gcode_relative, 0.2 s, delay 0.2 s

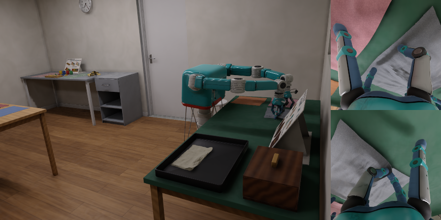R 602 -115 29, 1 0 -100, -100 7 -1, 0, tips 0 0 120, 80 0 120, 0 11 120, -75 0 122. L 615 105 25, 0 -1 -100, 100 -6 0, 70, tips 0 42 123, 92 0 112, 0 -42 123, -96 0 109. Base. Camera 848 -1910 635, -52 80 -29, 85 53 -8

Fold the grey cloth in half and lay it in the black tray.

T2 G91 G1 X0.0 Y-0.5 Z-4.5 A0.0 B0.0 C0.0 S69.9
